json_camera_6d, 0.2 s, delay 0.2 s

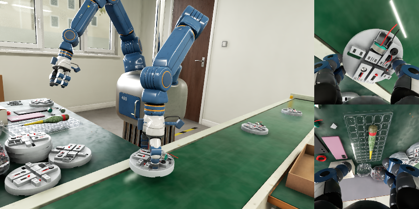R -458 -104 987, -23 96 -15, 74 8 -67, 60, tips 0 -42 116, 15 40 117, -15 40 118. L -16 143 639, -6 99 12, 17 13 -98, 92, tips 0 60 116, 15 -55 117, -16 -55 117. Camera 360, 8 -97 -24
{"right": {"position": [-0.458, -0.104, 0.987], "rotation": [0.632, 0.265, 0.728, 0.739, 0.078, -0.669], "gripper": 0.060, "thumb": [0.000, -0.042, 0.116], "index": [0.015, 0.040, 0.117], "middle": [-0.015, 0.040, 0.118]}, "left": {"position": [-0.016, 0.143, 0.639], "rotation": [0.983, 0.041, 0.178, 0.172, 0.130, -0.977], "gripper": 0.092, "thumb": [0.000, 0.060, 0.116], "index": [0.015, -0.055, 0.117], "middle": [-0.016, -0.055, 0.117]}}

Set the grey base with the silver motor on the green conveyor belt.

{"right": {"position": [-0.458, -0.104, 0.987], "rotation": [0.632, 0.265, 0.728, 0.739, 0.078, -0.670], "gripper": 0.060, "thumb": [0.000, -0.042, 0.116], "index": [0.015, 0.040, 0.117], "middle": [-0.015, 0.040, 0.118]}, "left": {"position": [0.013, 0.171, 0.608], "rotation": [0.976, 0.027, 0.218, 0.213, 0.129, -0.969], "gripper": 0.077, "thumb": [0.000, 0.045, 0.117], "index": [0.015, -0.042, 0.117], "middle": [-0.015, -0.041, 0.117]}}
